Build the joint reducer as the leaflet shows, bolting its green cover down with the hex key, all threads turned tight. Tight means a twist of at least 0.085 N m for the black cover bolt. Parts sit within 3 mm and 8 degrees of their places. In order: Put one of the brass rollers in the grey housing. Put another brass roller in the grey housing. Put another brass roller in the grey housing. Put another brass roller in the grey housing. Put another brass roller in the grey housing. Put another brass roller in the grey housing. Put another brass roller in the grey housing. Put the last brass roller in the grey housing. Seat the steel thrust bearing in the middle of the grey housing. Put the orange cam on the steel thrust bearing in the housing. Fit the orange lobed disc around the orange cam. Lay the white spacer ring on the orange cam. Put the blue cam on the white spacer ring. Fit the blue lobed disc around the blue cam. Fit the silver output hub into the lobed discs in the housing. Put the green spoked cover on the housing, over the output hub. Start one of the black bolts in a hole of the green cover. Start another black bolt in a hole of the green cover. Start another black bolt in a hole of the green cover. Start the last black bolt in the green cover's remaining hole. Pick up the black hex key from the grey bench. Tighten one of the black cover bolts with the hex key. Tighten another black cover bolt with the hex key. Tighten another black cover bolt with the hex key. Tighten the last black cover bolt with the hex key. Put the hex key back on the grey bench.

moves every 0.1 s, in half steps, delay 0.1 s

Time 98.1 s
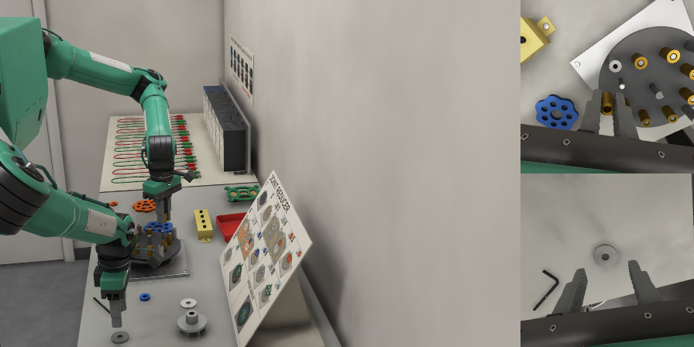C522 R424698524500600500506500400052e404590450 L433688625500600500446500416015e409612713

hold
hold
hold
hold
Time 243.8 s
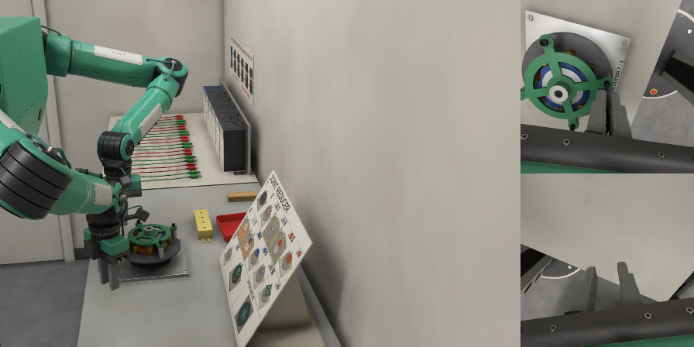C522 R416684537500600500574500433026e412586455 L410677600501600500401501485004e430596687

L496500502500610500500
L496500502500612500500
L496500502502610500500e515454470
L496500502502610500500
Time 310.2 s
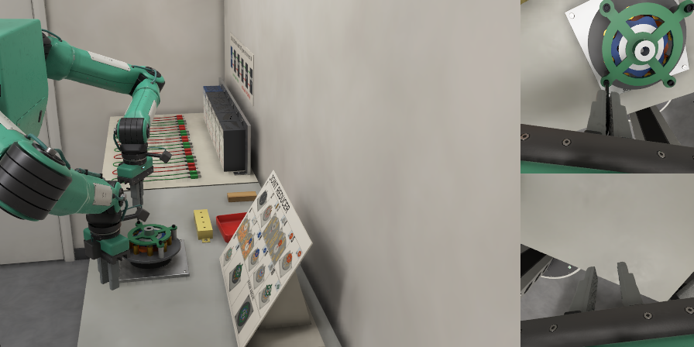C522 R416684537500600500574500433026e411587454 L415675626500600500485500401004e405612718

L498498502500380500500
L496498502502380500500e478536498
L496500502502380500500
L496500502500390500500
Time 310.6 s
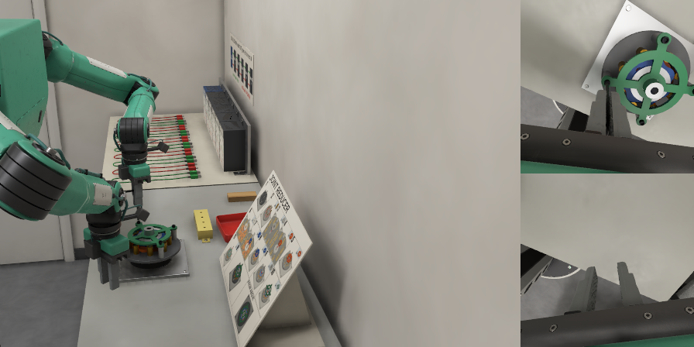C522 R416684537500600500574500433026e411586454 L415675627500600500559500419004e401618718

L496502502500430500500
L498502500500472500500
L500504500
L498504500
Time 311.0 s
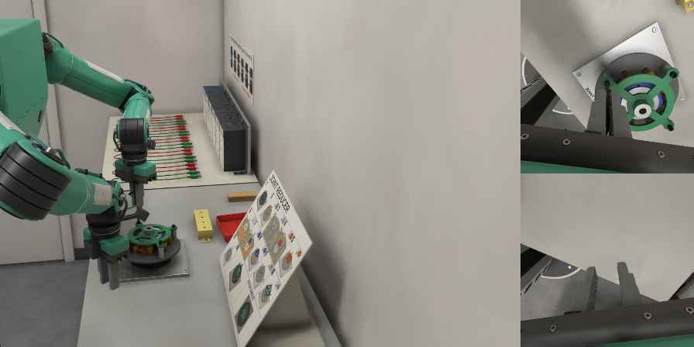C522 R416684537500600500574500433026e411586454 L415676627500600500587500451004e397624718

L496506500
L498506500
hold
hold
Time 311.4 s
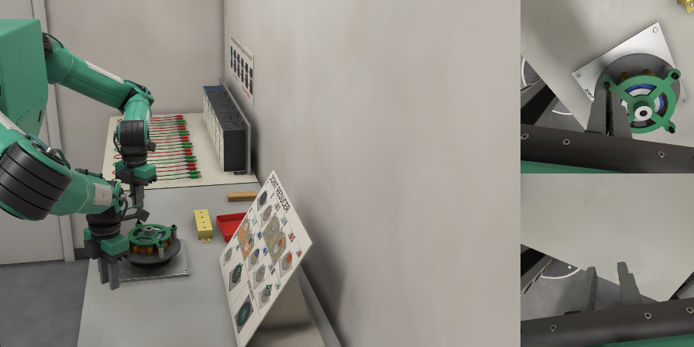C522 R416684537500600500574500433026e411586454 L415677627500600500587500451004e397624718

L498500500500548500500e516478502
L500500500500598500500
L500500498500618500500
L498500498498618500500e528460501
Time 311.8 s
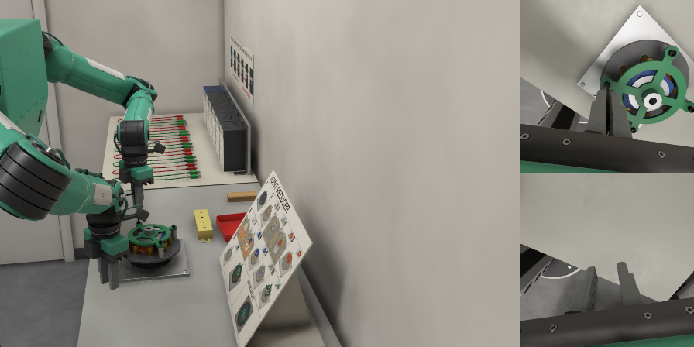C522 R416684537500600500574500433026e411586454 L415677627500600500556500417004e400621718

L498500498498618500500
L498500498500620500500
L498500498500622498500
L496500498498618500500e526458495
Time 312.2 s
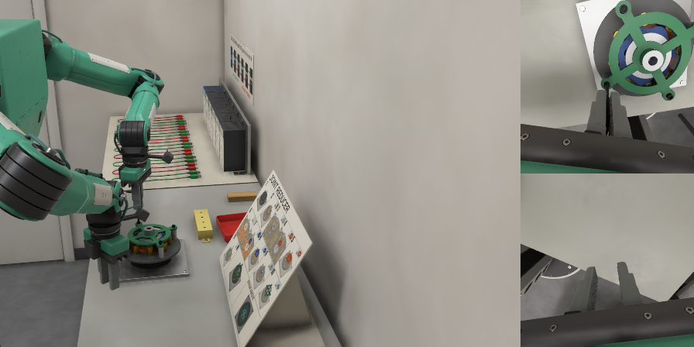C522 R416684537500600500574500433026e411587454 L415677626500600500472500404004e405613718

L496500498498618500500
L496500498500620500500
L496500500500618500500
L496500500500618500500e523458491
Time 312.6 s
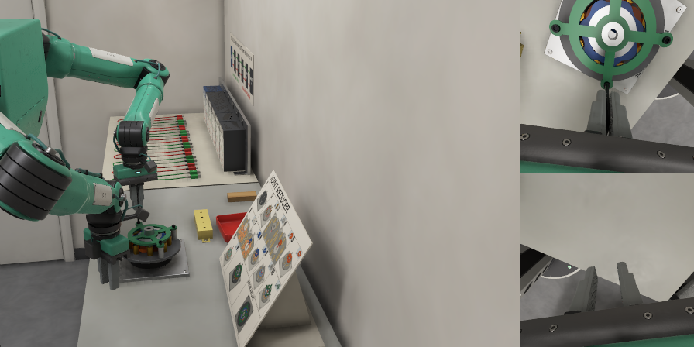C522 R416684537500600500574500433026e411587454 L415677626500600500404500471004e412603716

L496500500500620500500
L496500500500620500500
L496500502498618500500e519460490
L496500502498618500500
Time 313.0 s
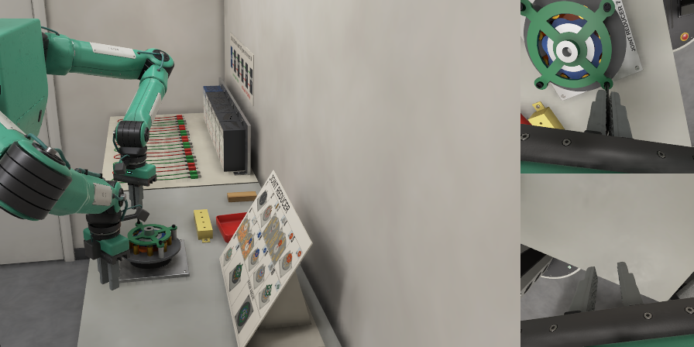C522 R416684537500600500574500433026e412586454 L415677626500600500417500555004e416594714

L496500502500618500500
L496500502500618498500e522456479
L496500502500620498500
L498500502500616500500
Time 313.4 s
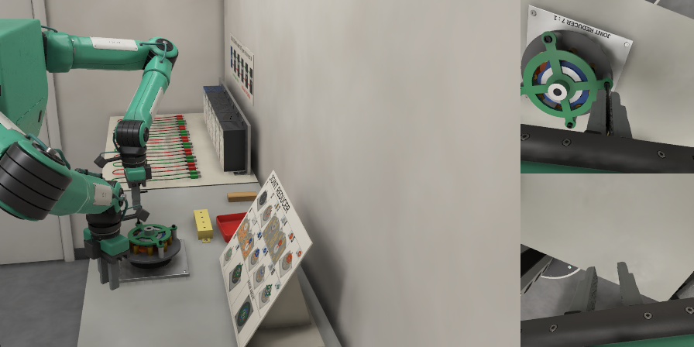C522 R416684537500600500574500433026e411587454 L414677626501600500489500599004e421584710

L498500502500598500500
L498500502500574500500
L498500502500542498500
L498500502500516500500
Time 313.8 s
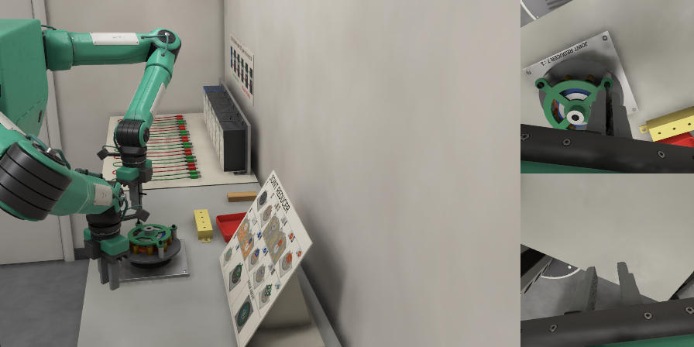C522 R416684537500600500574500433026e411587454 L414677626500600500542500591005e423579708

hold
hold
L498500502500528498500e507486489
L498500502500552498500
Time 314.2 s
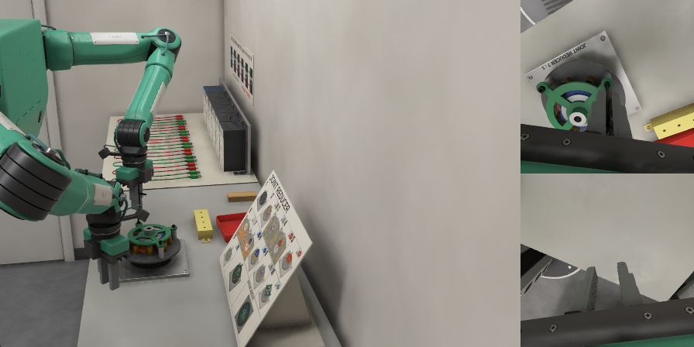C522 R416684537500600500574500433026e411587454 L414677626500600500545500589005e423579708

L498500502500540498500
L498500502502516500500
hold
hold
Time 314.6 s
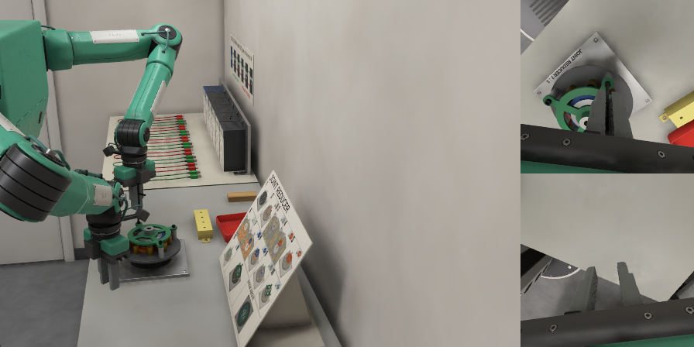C522 R416684537500600500574500433026e411587454 L415677626500600499564501577005e424576706

L496500502502484498500
L496496502502468498500
L498484500500474500500
L500468496500482500500
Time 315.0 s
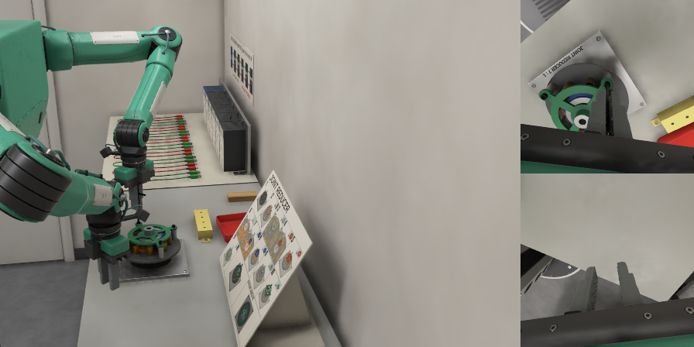C522 R416684537500600500574500433026e411587454 L414677627500600500552500585005e424577706

L507460487500462500500
L510466481500436498500
L513484476500412500500e503516494
L517488474500396500500
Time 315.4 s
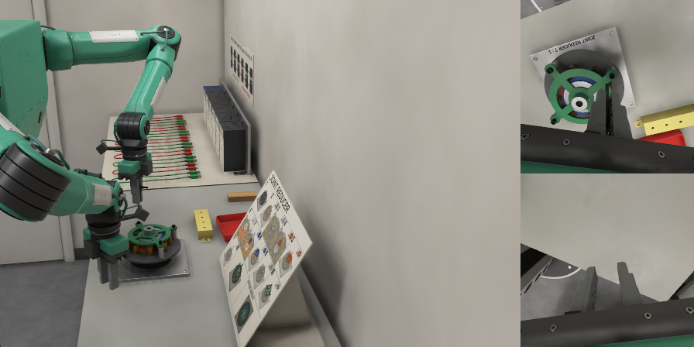C522 R416684537500600500574500433026e411587454 L417671623500600500510500599004e424578707

L517492472500390500500
L513494474500386500500
L513494476500386500500e503530490
L512494479500386500500
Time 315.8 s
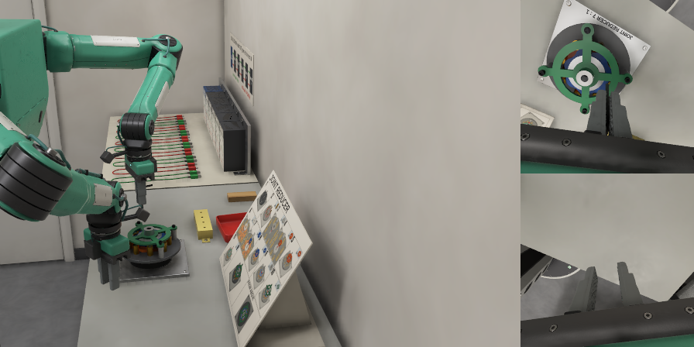C522 R416684537500600500574500433026e411587454 L420670617500600500434500575004e424585705

L512496479500386500500
L511496477500386498500
L512496479500388498500e501532488
L512496479500386500500e500532486
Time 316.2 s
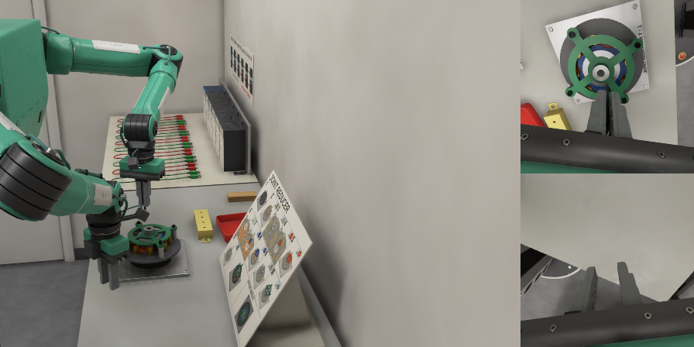C522 R416684537500600500574500433026e411587454 L423669612500600500400500501004e424592702

L512496479500386500500e500532486
L512498479500386500500e500532484
L512498479500386500500
L512498479500386500500
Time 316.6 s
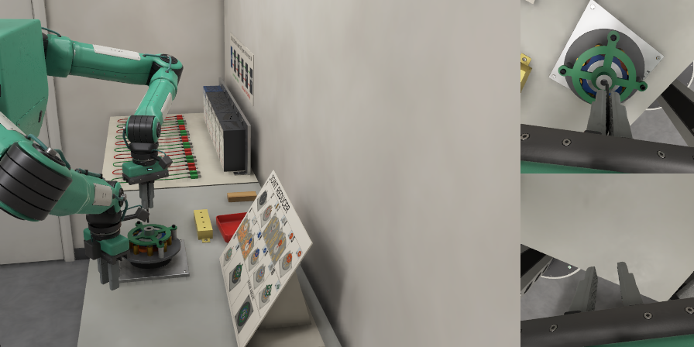C522 R416684537500600500574500433026e411587454 L426669608500600500425500433004e424597700

L512498479502386500500
L513498476502388500500
L515498474500386500500e499532476
L515498474500388498500e499530474
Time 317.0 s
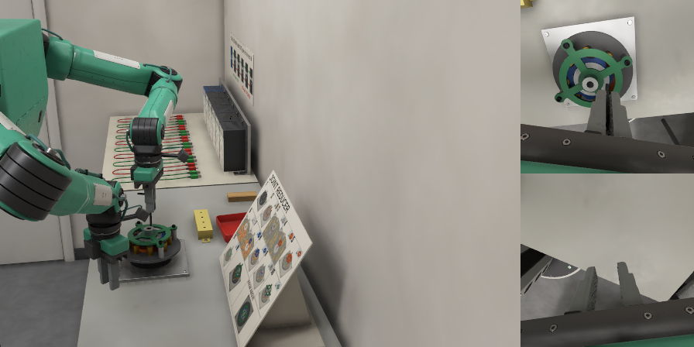C522 R416684537500600500574500433026e411587454 L429668603500600500500500400004e424605696

L515498472500394498500e501530470
L515500472500404500500
L515502474500430500500
L512504479500456500500
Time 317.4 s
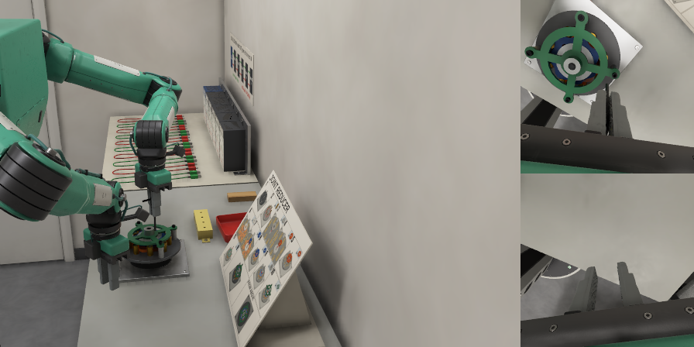C522 R416684537500600500574500433026e411587454 L433668597500600500567500426004e424612690

L507502487500478500500
hold
hold
hold
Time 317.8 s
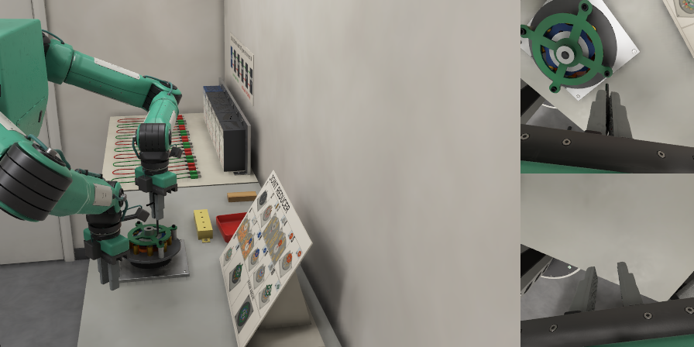C522 R416684537500600500574500433026e411586454 L435669594500600500577500436004e424614686

hold
L501510508
L506520513
L503524512
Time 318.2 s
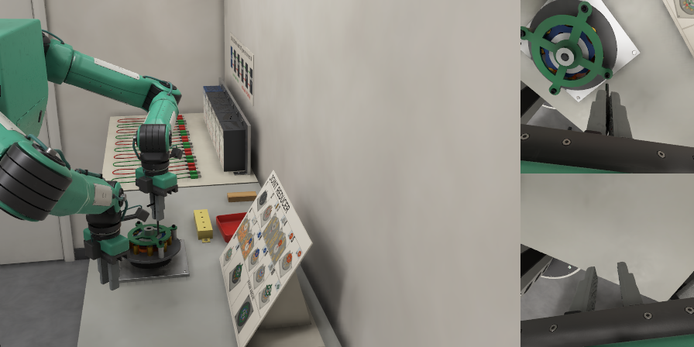C522 R416684537500600500574500433026e411587454 L435671595500600500577500436004e423615687

L501520506
L498516502
L496510500
L496510502
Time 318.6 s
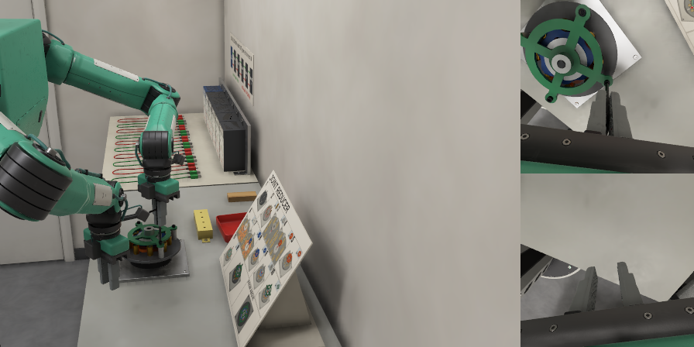C522 R416684537500600500574500433026e411587454 L436675596500600500577500436004e422616688

L498512502
hold
hold
hold
L498502500500538500500
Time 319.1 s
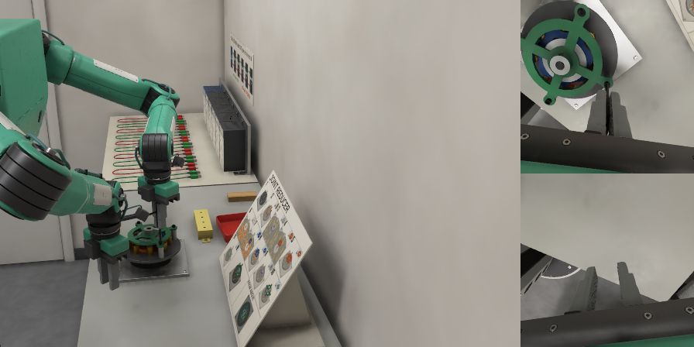C522 R416684537500600500574500433026e411587454 L436676596500600500577500436004e422617688

L498500500500578500500
L498500500498594500500
L498500500498596500500
L498500498500596500500e517464494
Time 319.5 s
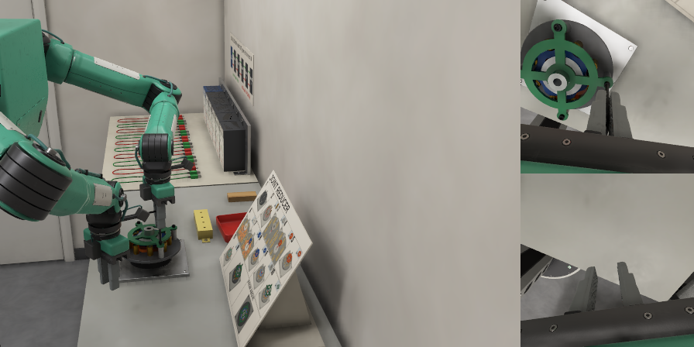C522 R416684537500600500574500433026e411587454 L436676596500600500542500409004e424613687

L498500498500588500500
L498492500500558500500
L498486500498514500500
L498488502498462500500
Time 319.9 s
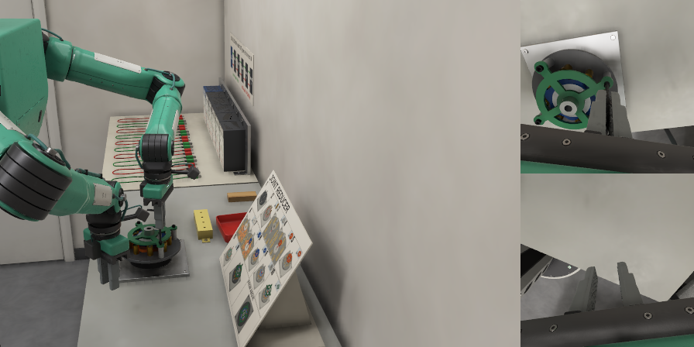C522 R416684537500600500574500433026e411586454 L436676595500600501484501401004e427607686

L496494504500420500500
L496498504502404500500
L496498504502400500500
L498500504500400500500e486528504
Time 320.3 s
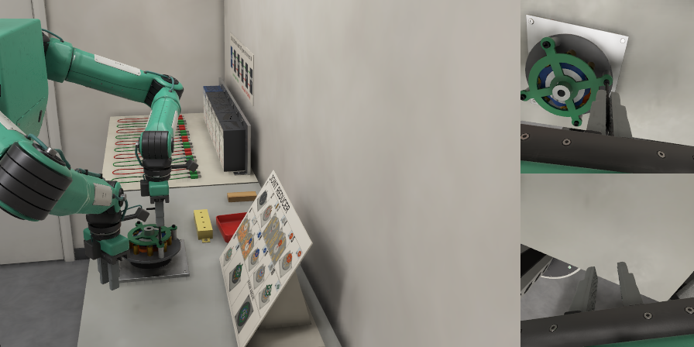C522 R416684537500600500574500433026e411586454 L436675596500600500530500405004e425611687

L496500504500406500500
L496500502500440500500
L498502502500478498500
L498504500
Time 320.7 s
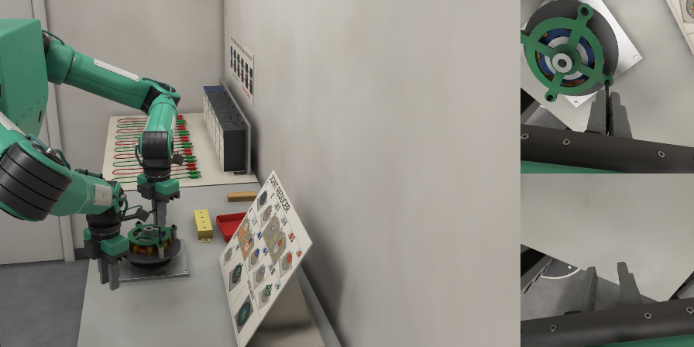C522 R416684537500600500574500433026e411586454 L436675596500600500580500440004e422617688

L496504500
L496504502
L498506502
hold
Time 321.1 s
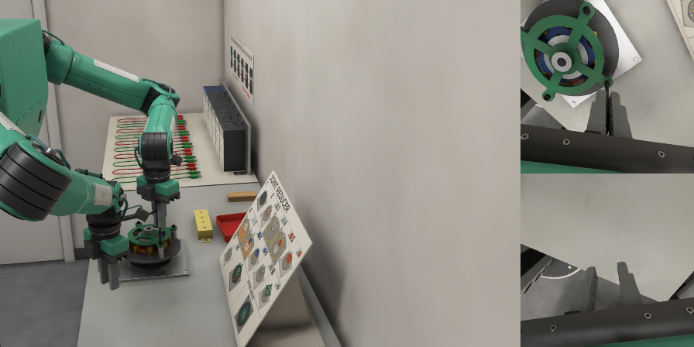C522 R416684537500600500574500433026e411586454 L436676596501600500581499441004e422617688

hold
L498500500500548500500
L500500500500598500500
L500500498500620500500
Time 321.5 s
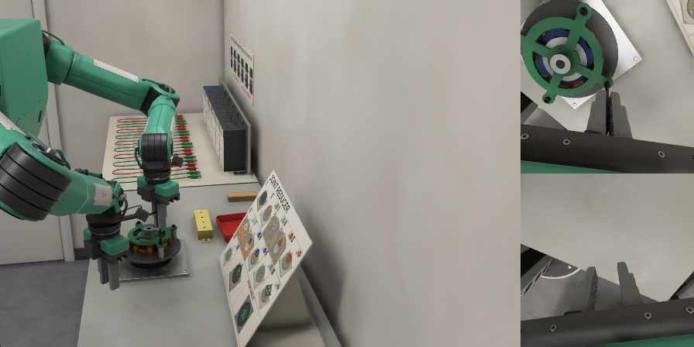C522 R416684537500600500574500433026e411586454 L436676596501600500573499431004e423616688

L498500498500620500500
L498500498500620500500e519458494
L498500498498618500500
L498500498498620500500
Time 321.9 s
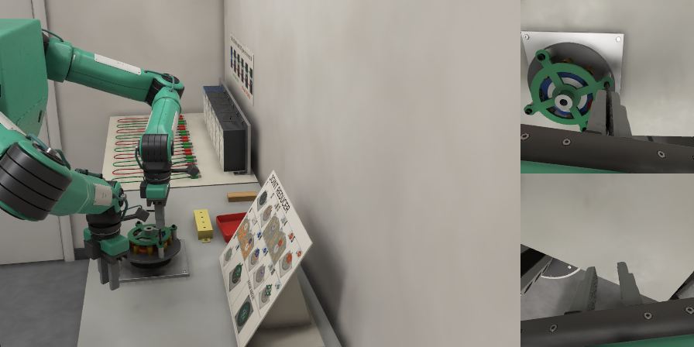C522 R416684537500600500574500433026e411586454 L436676595500600501493501400004e427608686

L496500498498620500500
L496500498498620500500
L496500498498620500500e513466491
L496500500498620498500
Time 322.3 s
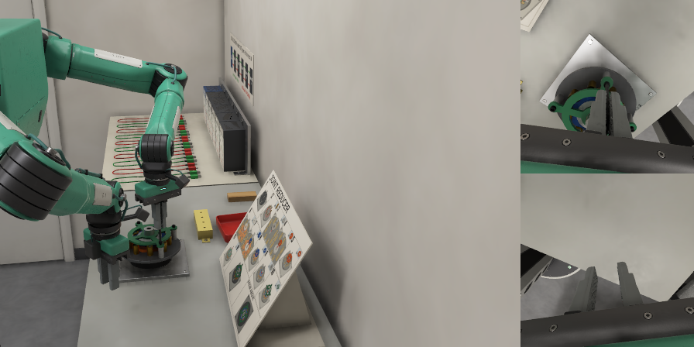C522 R416684537500600500574500433026e411586454 L436676595500600500419500442004e430601685

L496500500498620498500
L496500500500620500500
L496500500500620500500
L496500502498620500500e509468489
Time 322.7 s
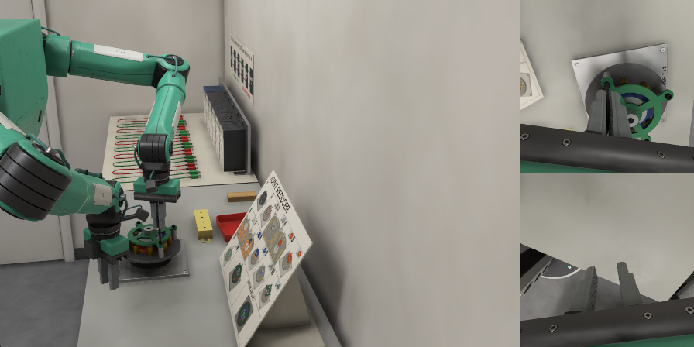C522 R416684537500600500574500433026e411586454 L435676595500600500403500526004e432594683

L496500502498620500500
L496500502498620500500
L496500502500618500500
L496500502500620500500
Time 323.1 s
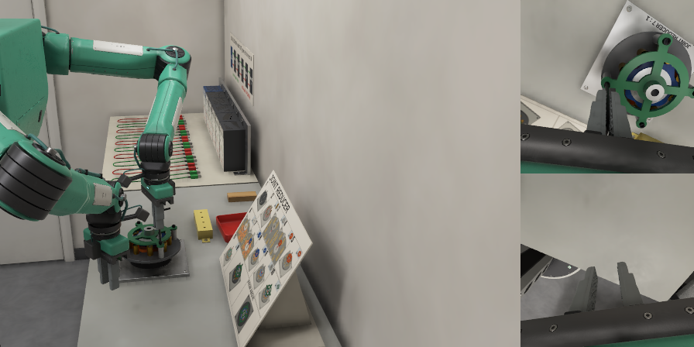C522 R416684537500600500574500433026e411586454 L435676595500600500459500591004e434587681

L496500502498620500500
L498500504498622500500e505472491
L498500504498620500500
L498500502500620500500
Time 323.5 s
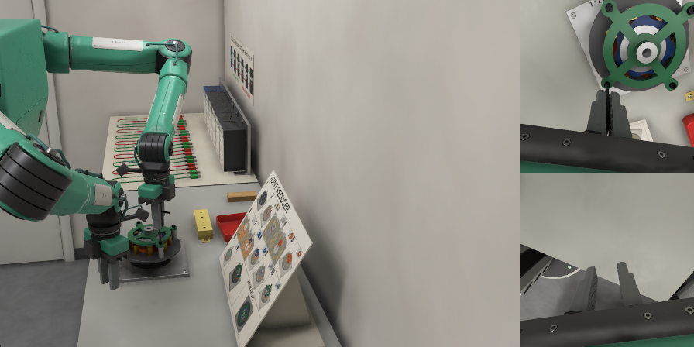C522 R416684537500600500574500433026e411586454 L435676596500600500545500589004e435581679

L498500502500612498500
L498492502500572498500
L498486502498518500500
L496488500500454500500
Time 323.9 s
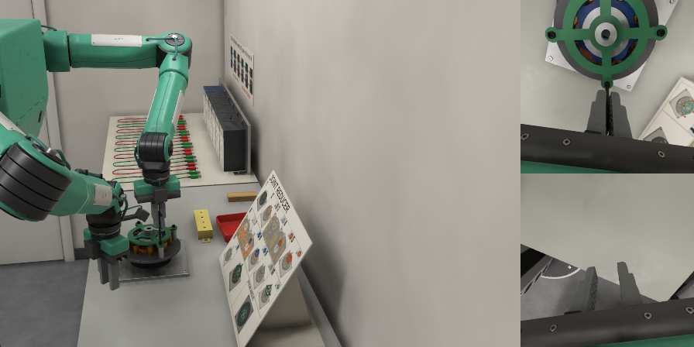C522 R416684537500600500574500433026e411587454 L435676596501600500593499535004e436577677

L496494500500406500500
L496498500500384500500e497520508
L496498500500382500500
L496500500500380500500
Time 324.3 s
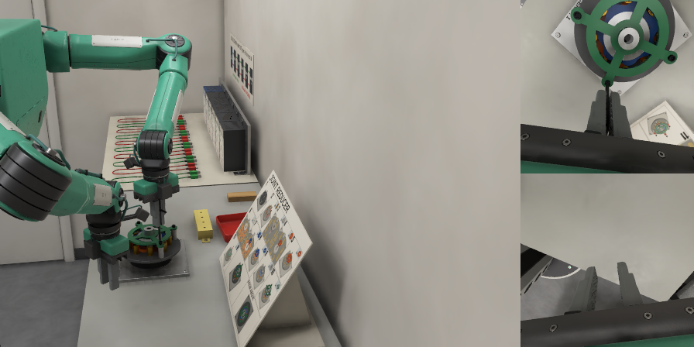C522 R416684537500600500574500433026e411586454 L435675596500600500561500579004e435579679

L498500498500380500500e497524506
L498498498500380500500
L500498500500380500500
L500498500500380500500
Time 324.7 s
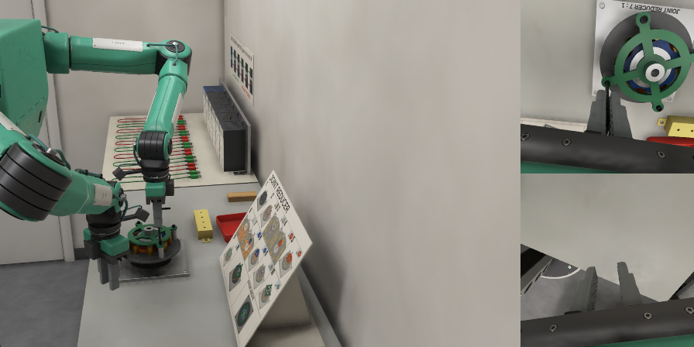C522 R416684537500600500574500433026e411587454 L435675595500600500478500597004e435584680

L500500500500380500500
L500500500500380498500
L500498500500380498500e493526509
L498498502500382500500
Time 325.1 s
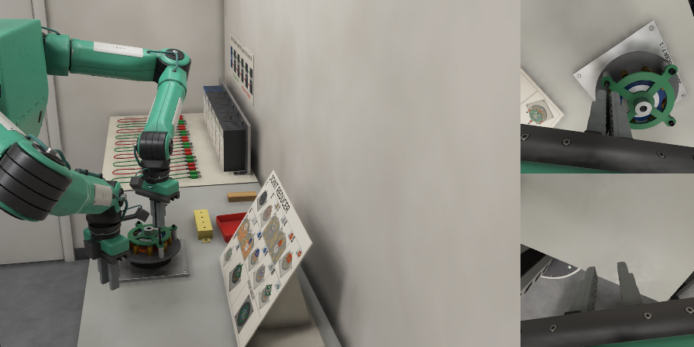C522 R416684537500600500574500433026e411587454 L435675595500600500410500544004e433591683

L500498502500382500500
L500500504500380500500e491530507
L500498504500380500500
L500498504500380500500
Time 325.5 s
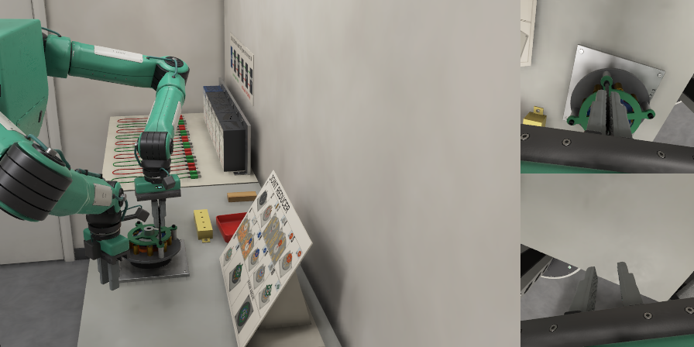C522 R416684537500600500574500433026e411587454 L436675595500600500409500459004e431597685

L498500504500378500500
L498500504500380500500e489530505
L498498504502380500500
L498498502502380500500
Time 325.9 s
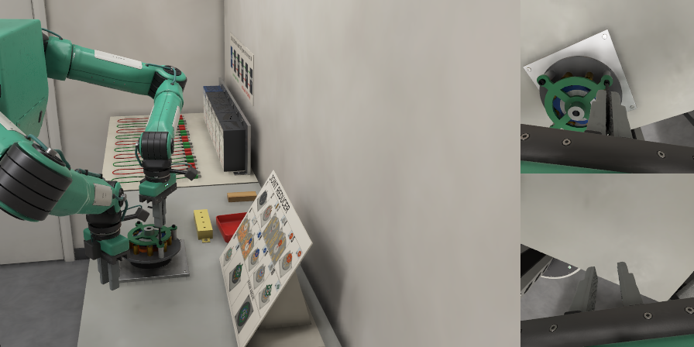C522 R416684537500600500574500433026e411587454 L436675595500600500474500403004e428604687

L496500502500382500500
L496498504500382500500
L496498504500388500500
L496500502500428500500e490520501
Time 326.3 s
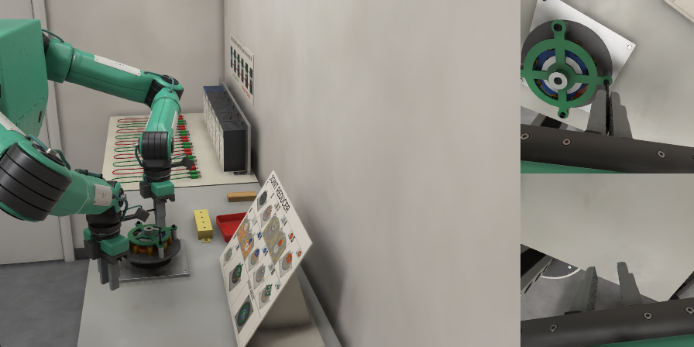C522 R416684537500600500574500433026e411587454 L436675596500600500558500419004e425612688

L496502502
L498504502
L498506502500500500500
L498506500
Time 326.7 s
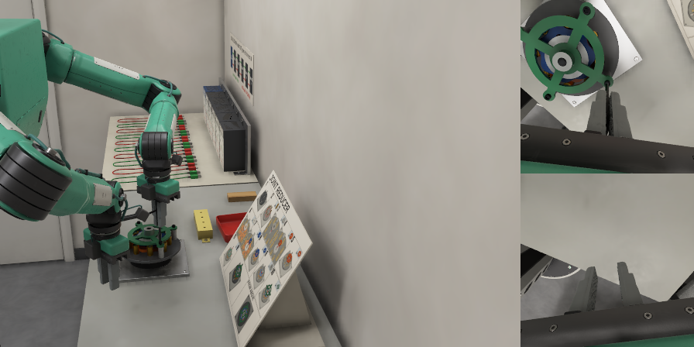C522 R416684537500600500574500433026e411586454 L436676596500600500581500441004e423614688

L498504500
hold
hold
L498500500500548500500
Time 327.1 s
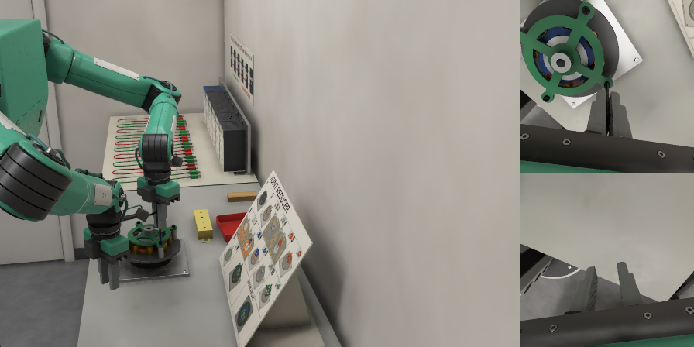C522 R416684537500600500574500433026e411586454 L436677596500600500581500441004e423615688

L500500500498598500500
L500500500498618500500
L498500498498620498500e517462494
L498500498500620498500
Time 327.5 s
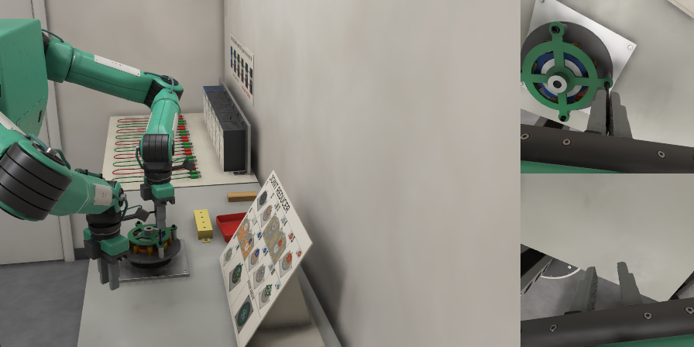C522 R416684537500600500574500433026e411586454 L436677596500600500537500407004e426610687

L498500498500620498500
L498500498500618500500
L498500498498618500500e515462490
L496500498498620500500
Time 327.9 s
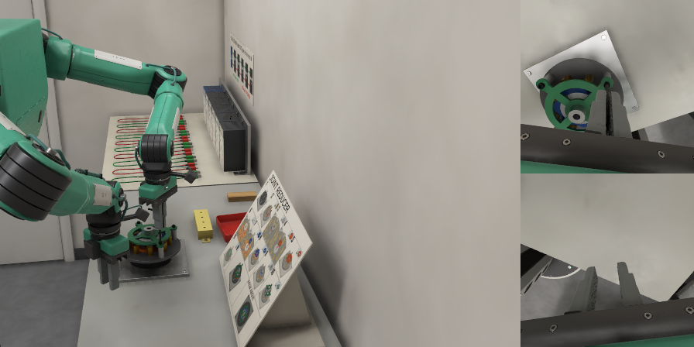C522 R416684537500600500574500433026e411587454 L436677595500600501451501413004e429602685

L496500500498620500500
L496500500500620498500
L496500500500620498500
L496500500500620500500
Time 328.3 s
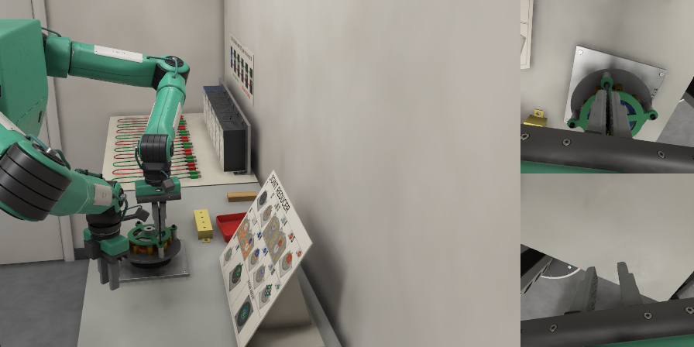C522 R416684537500600500574500433026e411587454 L436677595500600500401500483004e432595683

L496500500498620500500
L496500502498618500500e507470491
L496500502498620500500
L496500502500620500500
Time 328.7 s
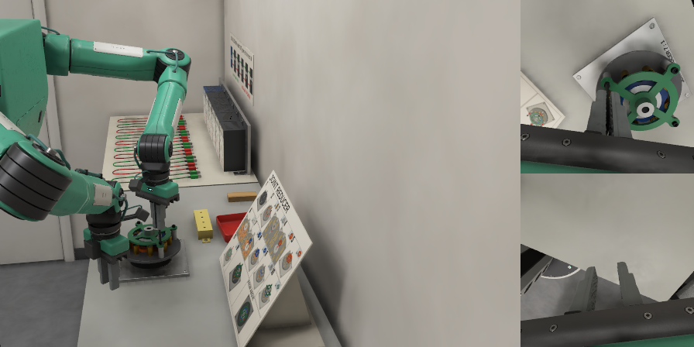C522 R416684537500600500574500433026e411586454 L435677595500600500424500565004e434588681

L496500502500620500500
L496500502500620500500
L498500504498620500500
L498500504498620500500e505472489
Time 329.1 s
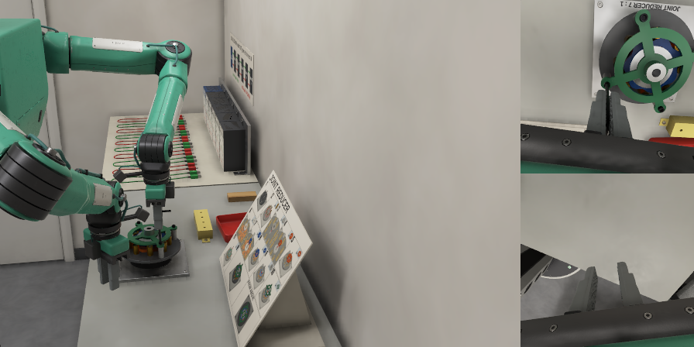C522 R416684537500600500574500433026e411586454 L435677595500600501502499600004e435583679

L498500502498620500500
L498500502500622498500
L500500502500612498500
L498492502500570500500
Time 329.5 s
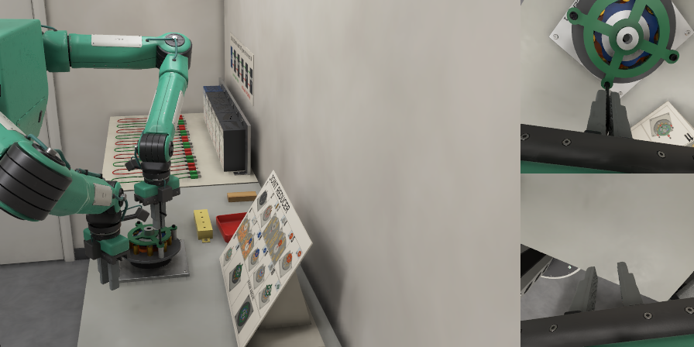C522 R416684537500600500574500433026e411587454 L435677596500600500579500562004e436577677

L498486500500520500500
L496488500500456500500
L496494502500406500500
L496498500500384500500
